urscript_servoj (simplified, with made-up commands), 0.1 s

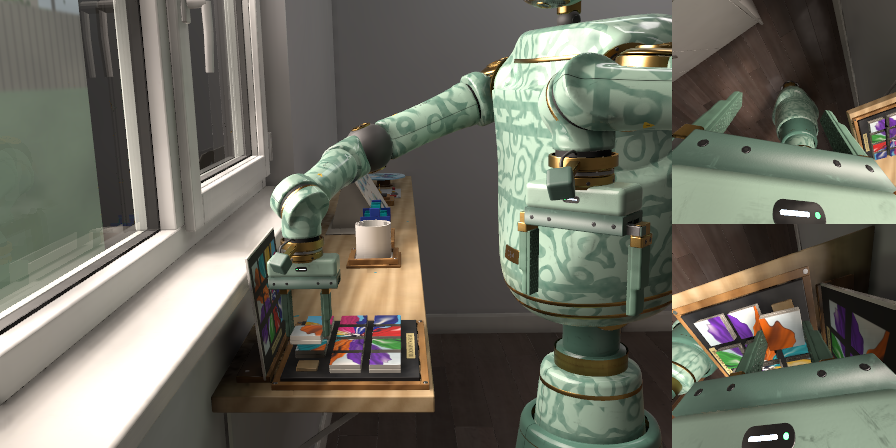R joints 76 0 -90 59 -135 97 -42, 511 19 80, -1 0 -100, 95 -30 -1, 49. L joints 102 107 -95 135 -127 112 -153, 259 437 239, 0 0 -100, 57 -82 0, 110. Torso joints 368. Base. Camera 638 1142 480, -16 -97 -20, -98 17 -4
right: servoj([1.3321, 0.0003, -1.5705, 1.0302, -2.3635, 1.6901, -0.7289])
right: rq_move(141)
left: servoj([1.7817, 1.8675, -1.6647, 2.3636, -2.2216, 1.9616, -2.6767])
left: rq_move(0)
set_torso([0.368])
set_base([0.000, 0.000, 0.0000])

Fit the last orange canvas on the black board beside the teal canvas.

right: servoj([1.2856, -0.0455, -1.5797, 0.9289, -2.3629, 1.6178, -0.7772])
right: rq_move(163)
left: servoj([1.7823, 1.8681, -1.6646, 2.3640, -2.2207, 1.9614, -2.6767])
